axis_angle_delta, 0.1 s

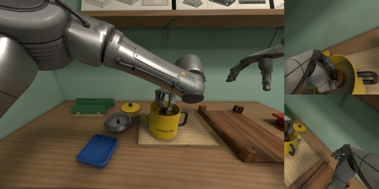R 409 -538 291, 0 0 -100, 100 0 0, 104, tips 9 -10 133, 25 112 135, 7 113 135, -11 113 131. L 508 -233 154, 0 0 -100, -99 -17 0, 33, tips 14 -26 134, 26 -75 136, 7 -75 135, -11 -44 69. Base. Head -14 24. Camera 143 -27 411, 89 -22 -41, -24 -97 0

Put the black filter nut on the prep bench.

right position: 0.0 0.0 0.0; rotation: -0.55 0.84 -0.02 0.1
left position: 0.1 0.0 -0.1; rotation: 0.00 0.00 -1.00 18.8; gripper: 3.3; thumb: 0.0 0.0 0.0; index: 0.0 -0.1 0.0; middle: 0.0 -0.1 0.0; ring: 0.0 0.0 0.1
base: 0.0 0.0 0.0
head: -0.1 0.1
